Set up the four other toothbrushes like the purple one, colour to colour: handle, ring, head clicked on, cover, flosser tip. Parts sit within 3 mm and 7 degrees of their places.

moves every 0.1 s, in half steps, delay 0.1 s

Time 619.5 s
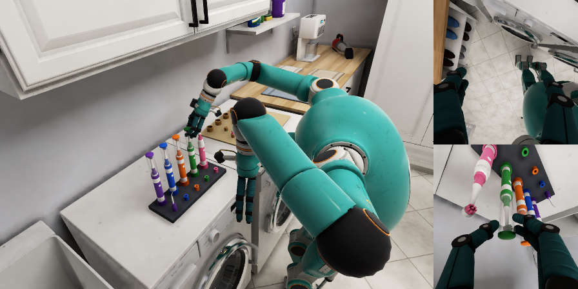C534 R460635472447584489525503403023t500480646i512519647m488521647e530601542 L509626373501600499525500597126t500575645i512426647m488426647e538584307

R500498500t500492500i500508500m500508500
R500488500t500492500i500508500
R500476500m500504500
R500458500
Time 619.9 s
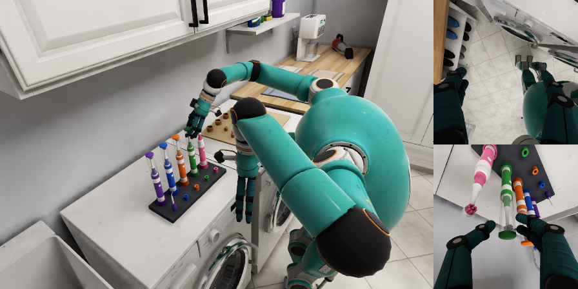C534 R460633472447584489525503403039t500471646i512527647m488528647e530600542 L509626373501600499525500597126t500575645i512426647m488426647e538584307

R501444502
R506444511
R512456524
R522466549
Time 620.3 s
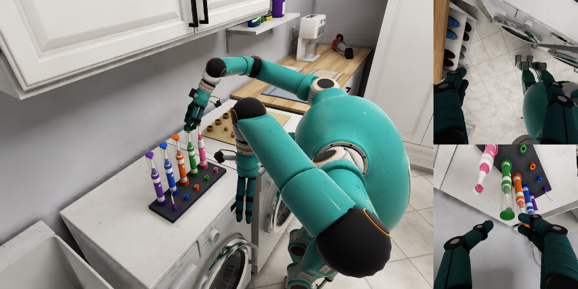C534 R461622474447584489525503403042t500470646i512529647m488529646e532594542 L509626373501600499525500597126t500575645i512426647m488426647e538584307

R531476570
R541486585498500501500
R544498593498498501500e578502568
R546506594500496500500
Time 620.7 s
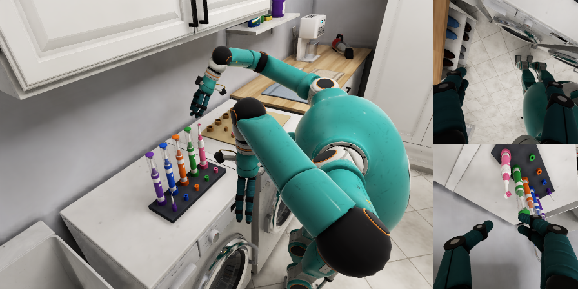C534 R468618490447584488525503403042t500470646i512529647m488529646e546594556 L509626373501600499525500597126t500575645i512426647m488426647e538584307

R543512594500496500500
R541518593
R543522594500496500500
R543524591
